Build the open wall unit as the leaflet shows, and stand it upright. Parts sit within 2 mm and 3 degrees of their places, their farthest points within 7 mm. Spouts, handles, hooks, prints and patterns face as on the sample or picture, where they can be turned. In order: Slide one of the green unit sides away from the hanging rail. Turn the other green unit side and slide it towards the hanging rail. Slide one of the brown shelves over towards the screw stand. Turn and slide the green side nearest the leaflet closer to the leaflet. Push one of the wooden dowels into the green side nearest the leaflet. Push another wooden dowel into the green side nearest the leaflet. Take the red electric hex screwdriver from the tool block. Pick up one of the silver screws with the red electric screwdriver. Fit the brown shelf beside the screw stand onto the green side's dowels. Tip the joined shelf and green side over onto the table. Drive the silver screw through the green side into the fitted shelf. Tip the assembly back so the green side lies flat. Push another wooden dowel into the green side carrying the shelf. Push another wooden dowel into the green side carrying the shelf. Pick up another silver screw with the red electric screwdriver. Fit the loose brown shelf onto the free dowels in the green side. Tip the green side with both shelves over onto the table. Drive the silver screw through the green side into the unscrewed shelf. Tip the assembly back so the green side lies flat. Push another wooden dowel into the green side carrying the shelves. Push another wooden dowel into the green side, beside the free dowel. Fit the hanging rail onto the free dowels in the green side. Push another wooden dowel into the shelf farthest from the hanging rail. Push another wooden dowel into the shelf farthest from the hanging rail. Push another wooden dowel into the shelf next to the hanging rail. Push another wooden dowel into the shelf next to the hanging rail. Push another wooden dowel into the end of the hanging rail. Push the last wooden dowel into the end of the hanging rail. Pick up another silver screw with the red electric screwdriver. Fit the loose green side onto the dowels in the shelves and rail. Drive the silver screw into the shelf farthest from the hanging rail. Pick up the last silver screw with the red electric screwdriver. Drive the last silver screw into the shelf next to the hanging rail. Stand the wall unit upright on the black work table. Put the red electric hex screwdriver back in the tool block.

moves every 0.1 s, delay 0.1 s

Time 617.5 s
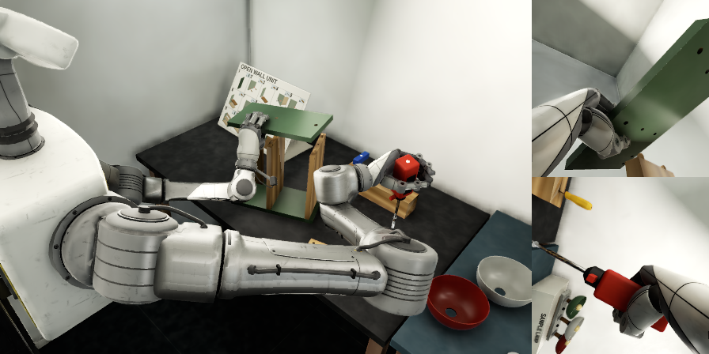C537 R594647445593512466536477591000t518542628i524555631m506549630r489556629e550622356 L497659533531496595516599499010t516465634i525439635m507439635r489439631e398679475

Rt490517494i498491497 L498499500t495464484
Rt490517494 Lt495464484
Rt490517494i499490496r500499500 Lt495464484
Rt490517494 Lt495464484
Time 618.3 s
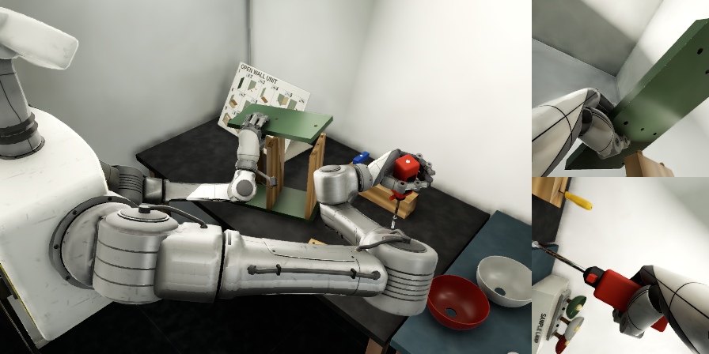C537 R594647445593512466536477591000t518542628i524556631m506549630r489556629e550622356 L497660533531496595516599499010t516465634i524439635m507439635r489439631e399679474

Rt490517494i498490496 Lt495464484
Rt490517494 Lt495464484
Rt490517494r500498499 Lt495464483
Rt490517494 Lt495464483
Rt490517494 Lt495464484
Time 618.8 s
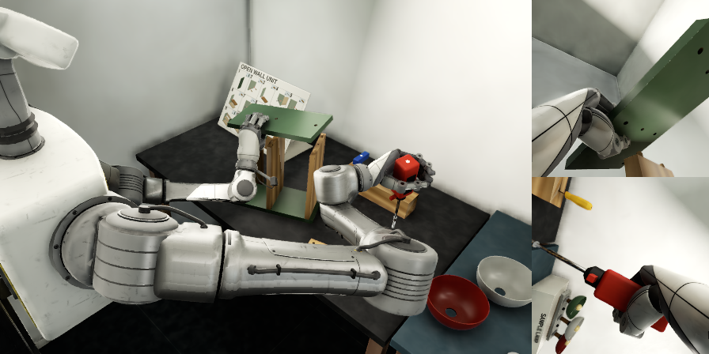C537 R594647445593512466536477591000t518542628i523556631m506549630r489555629e550622356 L497660533531496595517599499010t516465634i524439635m507439635r489439631e399679474

Rt490517494r500499500 Lt495464484
Rt490517494 Lt495464483
Rt490517494 Lt495464483
Rt490517494 Lt495464483
Rt490517494 Lt495464483
Rt490517494r500498499 L498499500500499500500t495464484
Rt490517494 L498501499500497502500t495464484
Rt490517494 L499503499500494504500t495464484
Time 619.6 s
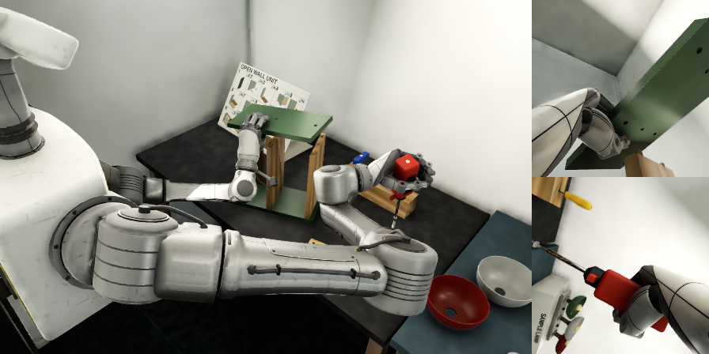C537 R594647445593512466536477591000t518542628i523556631m506549630r489555629e550622356 L497660534530496595516599499010t516465634i524439635m507439635r489439631e399679474

Rt490517494r500499500 L500505499500492505500t495464483
Rt490517494 L501506499500491506500t495464483
Rt490517494 L500506499500491506500t495464483
Rt490517494 L500504499500492505500t495464483
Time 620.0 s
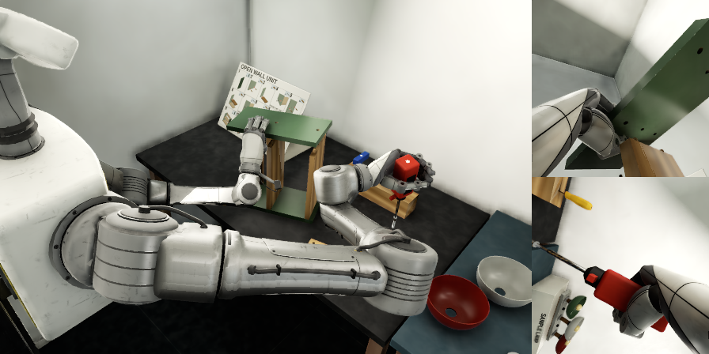C537 R594647445593512466536477590000t518542628i523556631m506549630r489555629e550622356 L497663533519498598506600501010t516465634i524439635m507439635r489439631e402679472

Rt490517494r500498499 L499502499500494503500t495464483
Rt489517494 L498503499500496502500t495464483
Rt489517494 L499504499t495464483
Rt489517494r500499500 L499504500500499500500t495464483
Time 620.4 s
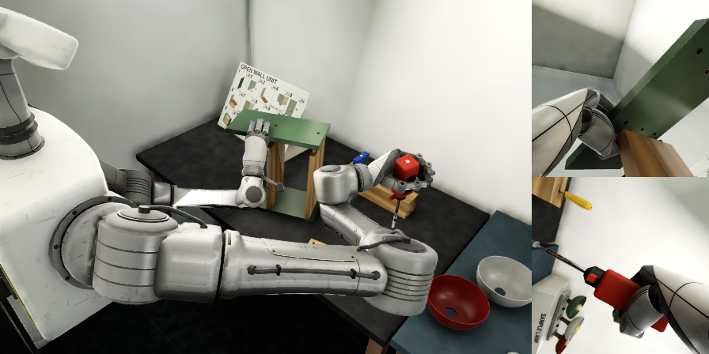C537 R594647445593512466536477591000t518542628i523556631m506549630r489555629e550622356 L497666533511499599501600501010t516465634i524439635m507439635r489439631e406679470

Rt489517494 L498502500t495464483i498515493
Rt489517494 L498501500t495464484
Rt489517494 Lt495464483
Rt489517494 Lt495464484i497515494
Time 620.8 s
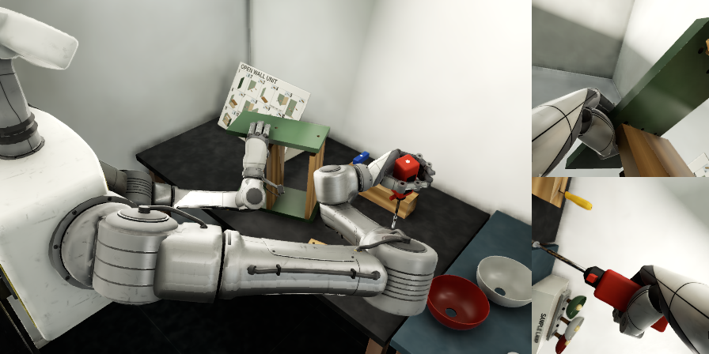C537 R594647445593512466536477591000t518542628i523556631m506549630r489555629e550622356 L497668534510499599500600501010t516465634i525439634m507439635r489438631e406679469

Rt489517494r500498499 Lt495464484r500506497
Rt489517494 Lt495464484
Rt489517494 L499498499t495464483
Rt489517494r500499500 L500500499501499498500t495464483i497515493r500505498
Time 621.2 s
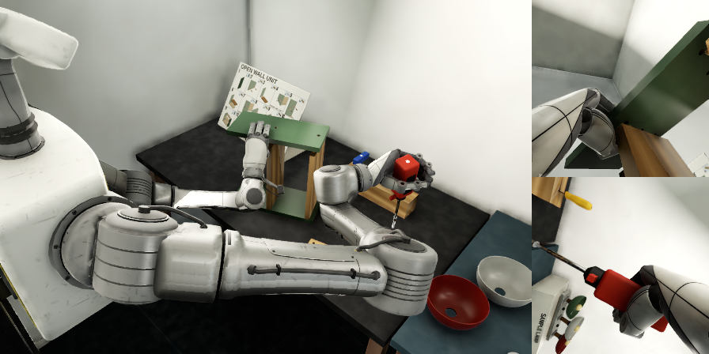C537 R594647445593512466536477591000t518542628i523556631m506549630r489555629e550622356 L497668533510499599500600501010t516465634i525439635m507439635r489438631e406679469

Rt489517494 Lt495464483
Rt489517494 L499500499501499498500t495464484
Rt489517494 L499500499t495464484
Rt489517494r500498499 L499500499t495464483
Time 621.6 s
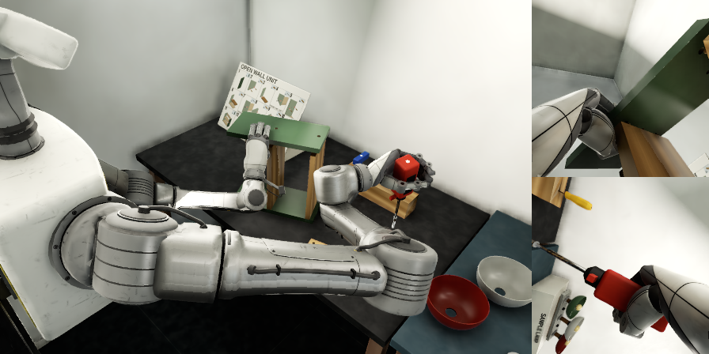C537 R594647445593512466536477591000t518542628i523556631m506549630r489555629e550622356 L497668533509498600501600502010t516465634i525439635m507439635r489438631e408679469

Rt489517494 L499500499t495464483
Rt489517494 L498500499t495464483
Rt489517494r500499500 L498501499t495464483
Rt489517494 L498502500t495464483
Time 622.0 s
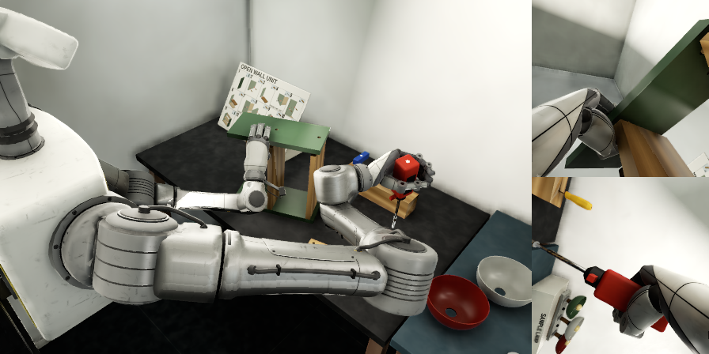C537 R594647445593512466536477591000t518542628i523556631m506549630r489555629e550622356 L497669533509498600501600502010t516465634i525439635m507438635r489438631e408679469

Rt489517494 L498503500t495464484
Rt489517494 L498505500t495465484i497516493
Rt489517494 L497506500t494465484
Rt489517494r500498499 Lt494466485m499510496
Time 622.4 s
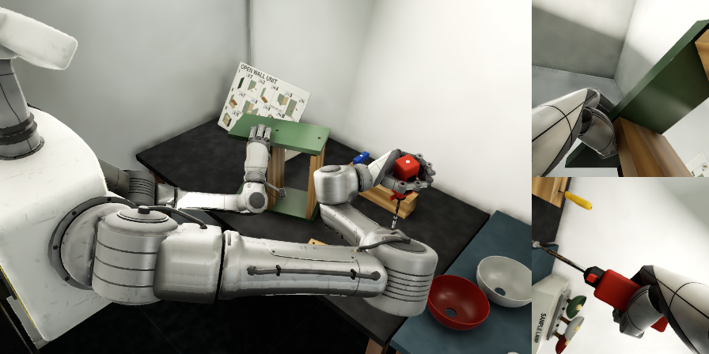C537 R594647445593512466536477590000t518542628i523556631m506549630r489555629e550622356 L498670533510498600501600502010t516464633i526438635m507437635r489437631e409678468

Rt489517494 Lt494467484i496518492m499511495r500507497
Rt489517494 Lt494467485
Rt489517494r500499500 Lt494467485
Rt489517494 L496505500t494467485i498519492r500507497
Rt489517494 L496508500t494467485
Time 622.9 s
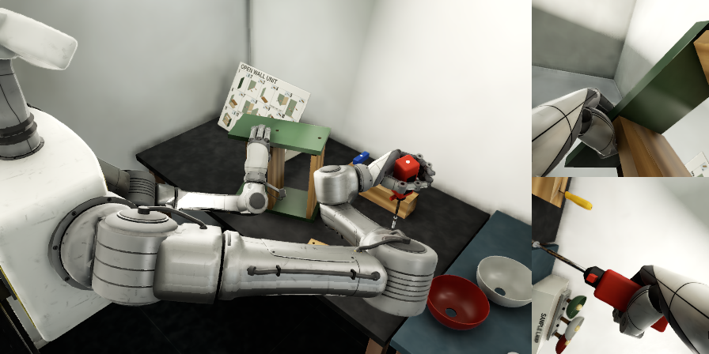C537 R594647445593512466536477590000t518542628i523556631m506549630r489555629e550622356 L498671533510498599501600502010t516463633i524437635m507437635r489436631e409678468

Rt489517494 L497511500t494468485
Rt489517494r500498499 L497513500t493469485m499513494
Rt489517494 L497515500t504467484i496521491r500505498
Rt489517494 L497517501t504467484
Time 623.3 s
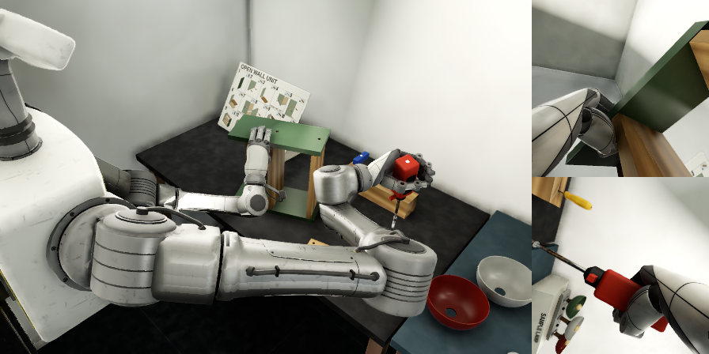C537 R593647445593512466536477590000t518542628i523556631m506549630r489555629e550622356 L498672533509496599502600503010t517460633i526434636m507434636r489433632e410678468

Rt489517494r500499500 L497518501t503469485
Rt489517494 L497518501t503471485r500508497
Rt489517494 L497517501t503473486r500509497
Rt489517494 L497516502t502474486i494528489r500509497
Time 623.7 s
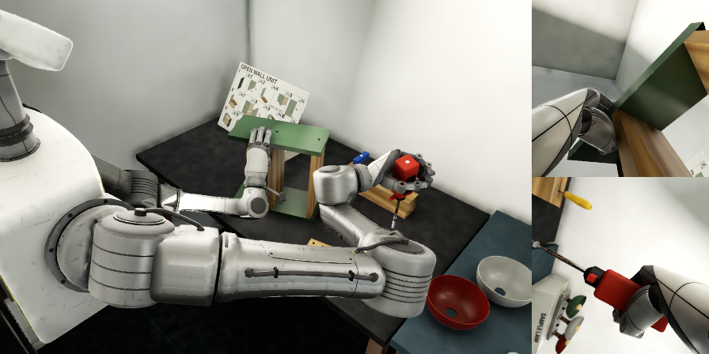C537 R593647445593512466536477590000t518542628i523556631m506549630r489555629e549623356 L498674533509495599502600504010t518454631i528428637m507428638r489427633e412677467

Rt489517494 Lt502476487
Rt489517494r500498499 Lt502476487i494530489r499510497
Rt489517494 Lt502477487r499510497
Rt489517494 L497511501498500500500t502477487
Rt489517494r500499500 L498506501499500500500t502477487r500509497
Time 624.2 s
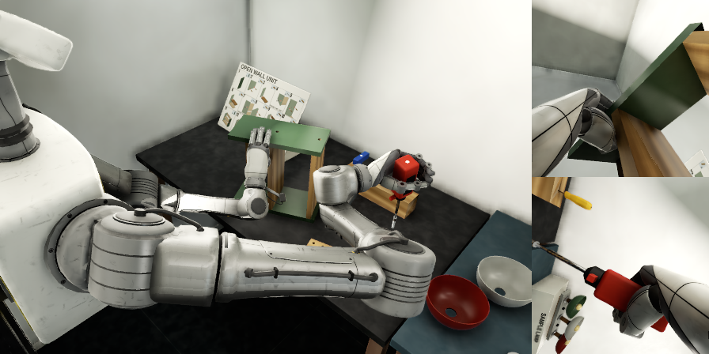C537 R593647445593512466536477590000t518542628i523556631m506549630r489555629e549623356 L498674533510495599503600505010t518453631i528427637m507426638r489425633e412677467

Rt489517494 L498504500t502476487
Rt489517494 Lt502476487
Rt489517494 Lt502475486
Rt489517494i499491497 Lt502475486
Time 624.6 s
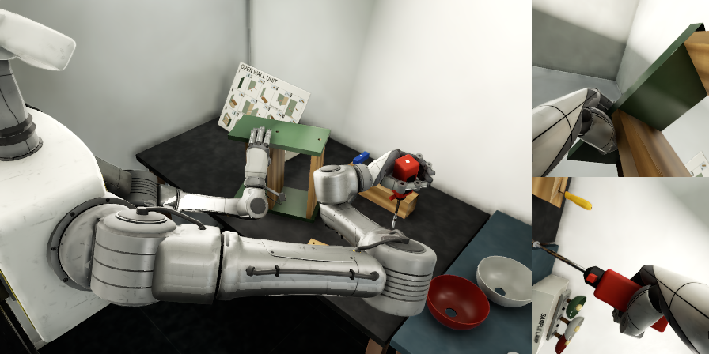C537 R594647445593512466536477590000t518542628i523556631m506549630r489555629e550623356 L498674533510495599502600505010t518454632i528429637m507428638r489427632e411678468

Rt489517494r500498499 Lt502475486
R496498505t489517494 Lt502474486
R493496511499499501500t489517494 Lt503474486
R488493520499497501500t489517494r500499500 Lt503474486
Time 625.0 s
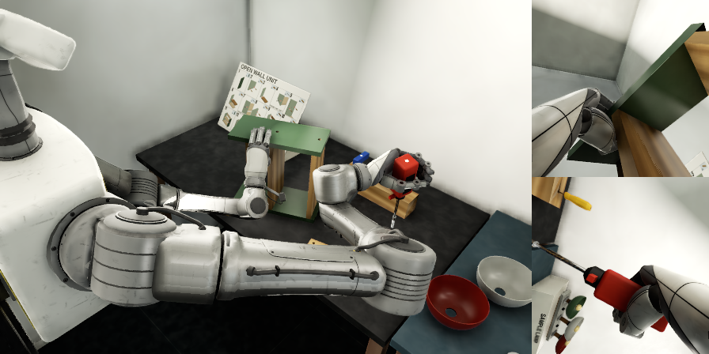C537 R593646446593512466535477591000t518542628i524556631m506549630r489555629e549623357 L498674533510495599502600505010t518455632i528429637m507429638r489427632e411678468

R484490529498496501500t489517494 L498506500499499500500t503474486
R480488535498496501500t489517494e495496529 Lt503474486
R478486539498495502500t489517494e494494532 Lt503474486
R478483541497495502500t489517494e493492532 Lt503474486
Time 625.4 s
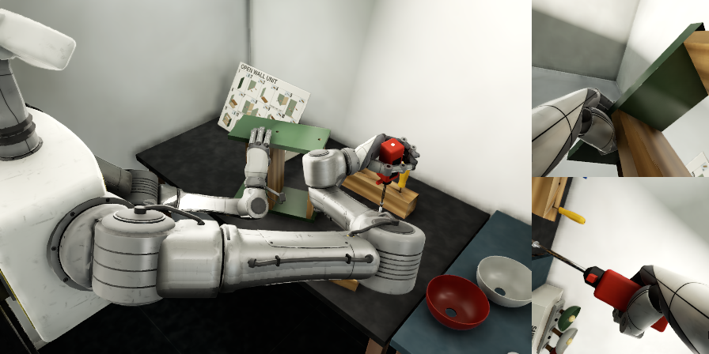C537 R586642459595512471531480593000t518542628i524556631m506549630r489555629e548622365 L498674533510494599502600506010t518455632i528429637m507429638r489427632e412677468

R478480541497495502500t489517494e492490532 Lt503474486
R479476539498494502500t489517494 Lt503474486
R480473537498494502500t489517494 Lt503474486
R481470535497495502500t489517494 Lt503474486
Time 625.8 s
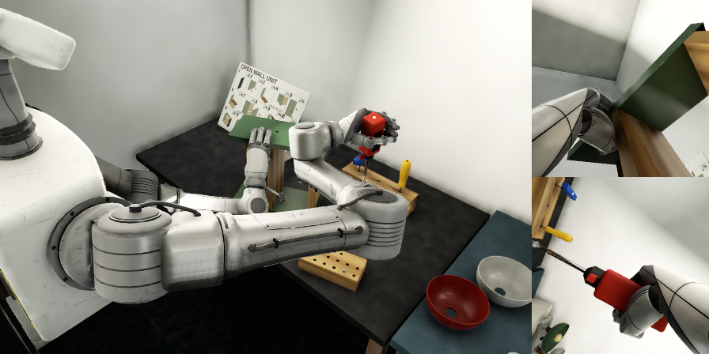C537 R577634477597513478524485596000t518542628i524556632m506549630r489555629e544618379 L498674533510494599502600506010t518455632i528429637m507429638r489427632e412677468

R482468535497495501500t489517494 Lt503474486
R482468535498494501500t489517494e490480526 Lt503474486
R482470535498494501500t489517494e488480528 Lt503474486
R480472537498494502500t489517494e485483529 Lt503474486
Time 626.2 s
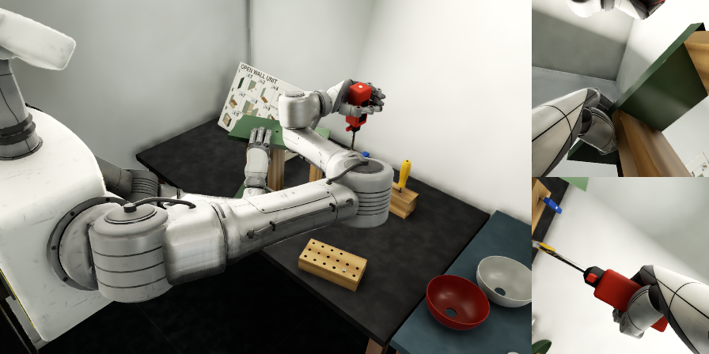C537 R569620492598513485516489598000t518542628i524556631m506550630r489555629e540610391 L498674533510494599503600506010t518455632i528429637m507429638r489427632e411677468

R479475538498494502500t489517494e483485529 Lt503474486
R478478539498494501500t489517494e480487531 Lt503474486
R478481540498495501500t489517494e476489532 Lt503474486
R478484539498495501500t489516494e475489531 Lt503474486
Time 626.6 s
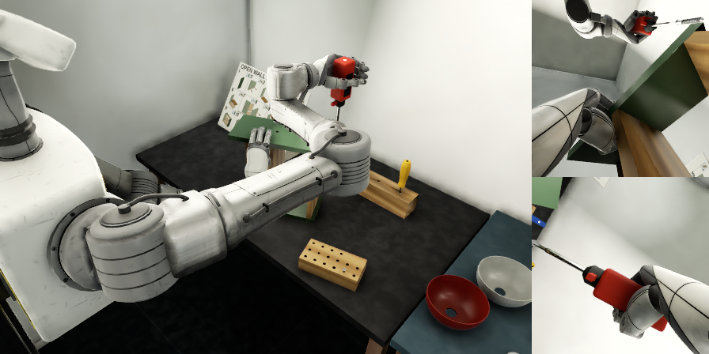C537 R560610510599513492509493599000t518542628i524556631m506550630r489555629e532603403 L498674533510494599502600506010t518455632i528429637m507429638r489427632e411678468

R479489537498494501500t489516494 Lt503474486e504499498
R484496528498495501500t489516495i499490496 Lt503474486
R491507516t489516495 Lt503474486
R497515506500498501500t489516495 Lt503474486
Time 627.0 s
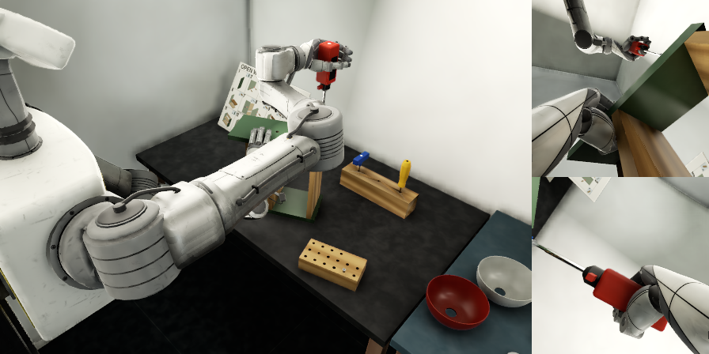C537 R552608524599514497503497600000t518542628i525555631m506550630r489556629e521600415 L498674533510494599503600506010t518455632i528429637m507429638r489427632e412677468

R499513501t490517494i498492497 Lt503474486
R501509499t490517494 Lt503474486
R500506499t490517494 Lt503474486
R500503500t489517494r500498499 Lt503474486
